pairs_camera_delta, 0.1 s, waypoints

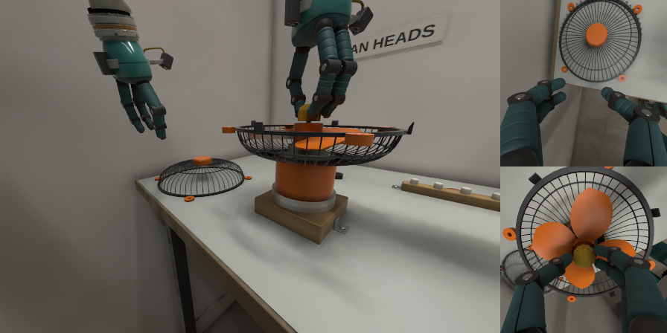R 92 -92 256, 1 96 29, 29 27 -92, 32, tips 0 -25 145, 12 23 147, -12 23 147. L -207 -82 352, 2 83 56, 77 34 -53, 53, tips 0 35 145, 12 -35 147, -12 -34 146. Base. Head 15 16. Camera 164, 0 -96 -27

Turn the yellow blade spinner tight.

R: position x=+0 y=+0 z=+0 rotation rx=+0.0 ry=+0.1 rz=+0.0 grip=-20 thumb thumb_x=+0 thumb_y=+5 thumb_z=+0 index index_x=+0 index_y=-6 index_z=+0 middle middle_x=+0 middle_y=-7 middle_z=+0 | L: position x=-1 y=+1 z=+0 grip=+1 thumb thumb_x=+0 thumb_y=+0 thumb_z=+0 index index_x=+0 index_y=-1 index_z=+0 middle middle_x=+0 middle_y=-1 middle_z=+0 | base forward=+0 left=+0 turn_left=+0.0 | head pan=-0.3 tilt=+0.0
